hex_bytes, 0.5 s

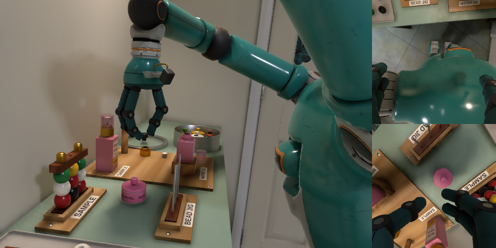R -79 144 542, 1 100 0, -71 0 -71, 22, tips 0 -20 146, 12 19 147, -12 19 146. L 214 -29 494, 1 100 -1, 24 1 97, 126, tips 0 75 145, 12 -74 147, -12 -74 147. Base. Camera 1154, 2 22 97, 100 -8 0

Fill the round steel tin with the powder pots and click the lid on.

84C8EDB3B800800800D42800800800800800800800800800800800800800800800000800800800800800800800800800800800800
